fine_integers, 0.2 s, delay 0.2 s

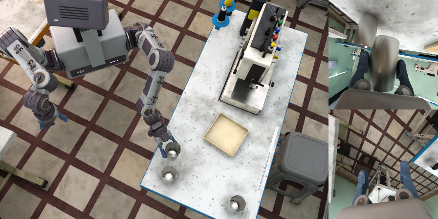R 355 -234 374, 0 0 -100, 0 100 0, 72. L 549 177 127, 81 21 -54, -26 97 0, 62. Camera 907 -31 1429, -39 18 -90, 37 93 2
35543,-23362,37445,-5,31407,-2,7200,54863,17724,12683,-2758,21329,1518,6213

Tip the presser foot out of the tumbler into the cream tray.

35541,-23380,37447,-8,31407,-1,7200,54582,21186,12563,-2561,21506,1896,5200
